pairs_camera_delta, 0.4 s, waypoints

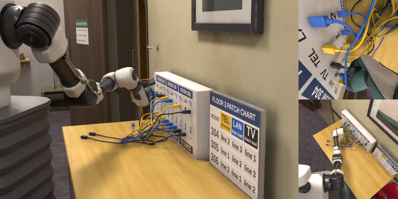R 15 -21 1837, 47 -17 87, 2 98 18, 0, tips 17 36 124, 16 58 125, 6 45 63, -10 43 56, -22 42 51. Base. Camera 496, -2 -98 -19

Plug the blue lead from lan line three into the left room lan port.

position x=+8 y=-3 z=+2 rotation rx=-0.1 ry=-0.1 rz=+0.0 grip=-1 thumb thumb_x=+0 thumb_y=+18 thumb_z=-7 index index_x=+3 index_y=-17 index_z=-6 middle middle_x=+1 middle_y=+0 middle_z=+1 ring ring_x=+0 ring_y=+0 ring_z=+0 little little_x=+0 little_y=+0 little_z=+0 | base forward=+0 left=+0 turn_left=+0.0
